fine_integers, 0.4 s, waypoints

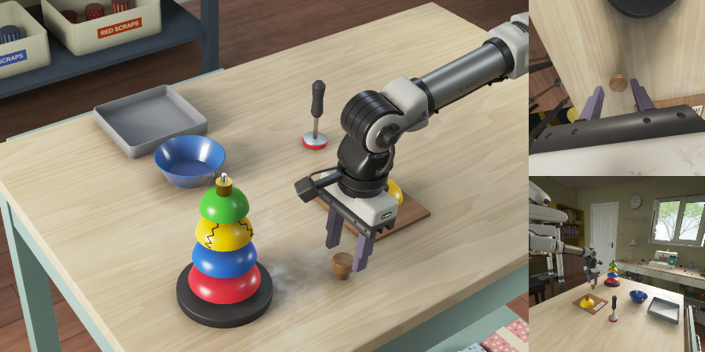R 559 213 52, 1 7 -100, 97 25 3, 48. Base. Camera -221 695 883, 72 -32 -61, -39 -92 2
55930,21313,5162,-19070,-24526,-977,4810,0,0,0

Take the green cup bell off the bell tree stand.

55124,24573,14133,-21447,-20093,-5211,6510,-3,-6,0
